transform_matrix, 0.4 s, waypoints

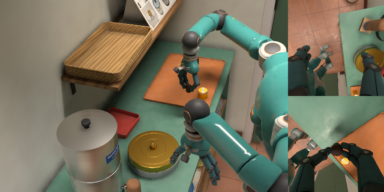R 431 -197 155, 1 0 -100, 71 -70 1, 22, tips 0 -19 145, 12 20 146, -12 20 146. L 384 337 227, 0 0 -100, 92 -40 0, 126, tips 0 75 145, 12 -74 147, -12 -74 147. Camera 371 1083 1087, 16 -78 -61, -99 -16 -6
right matrix: 0.700 0.715 0.010 0.431 0.715 -0.700 -0.002 -0.197 0.006 0.008 -1.000 0.155; gripper: 0.022; thumb: 0.000 -0.019 0.145; index: 0.012 0.020 0.146; middle: -0.012 0.020 0.146
left matrix: 0.403 0.915 0.000 0.384 0.915 -0.403 0.001 0.337 0.001 -0.001 -1.000 0.227; gripper: 0.126; thumb: 0.000 0.075 0.145; index: 0.012 -0.074 0.147; middle: -0.012 -0.074 0.147

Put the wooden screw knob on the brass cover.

right matrix: -0.006 1.000 0.005 0.475 1.000 0.006 0.001 -0.090 0.001 0.005 -1.000 0.177; gripper: 0.007; thumb: 0.000 0.001 0.137; index: 0.012 0.004 0.141; middle: -0.012 0.003 0.140
left matrix: 0.403 0.915 0.000 0.384 0.915 -0.403 -0.001 0.337 -0.001 0.000 -1.000 0.227
